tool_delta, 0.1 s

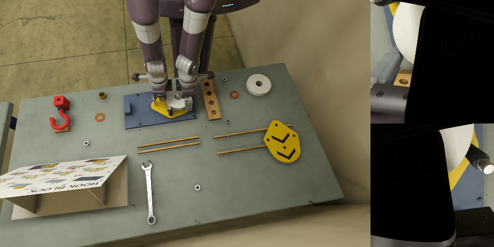R -100 758 449, 0 100 1, 2 1 -100, 0. L 9 758 450, 2 100 1, -2 -1 100, 94. Base. Camera 816, 0 92 40, 100 0 0

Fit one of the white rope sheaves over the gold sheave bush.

R505503506499500500501 L508498507501502501500 B500500500
